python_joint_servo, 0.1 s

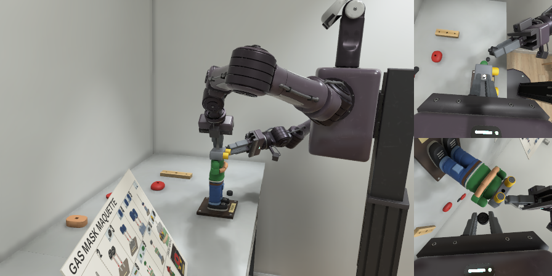R joints 34 57 -82 135 22 -25 93, 425 16 205, 69 70 -20, -33 55 77, 25. L joints 127 64 -123 126 -46 20 -96, 436 116 247, 15 -55 -82, -97 -26 0, 9. Torso joints 712. Base. Camera -50 1183 536, 43 -87 -22, -89 -45 3
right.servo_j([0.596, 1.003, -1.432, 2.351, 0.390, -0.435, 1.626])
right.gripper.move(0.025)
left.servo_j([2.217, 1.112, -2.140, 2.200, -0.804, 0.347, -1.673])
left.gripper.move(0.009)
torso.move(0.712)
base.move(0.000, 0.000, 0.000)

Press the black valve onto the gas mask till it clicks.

right.servo_j([0.505, 1.004, -1.439, 2.361, 0.448, -0.296, 1.793])
right.gripper.move(0.000)
left.gripper.move(0.000)
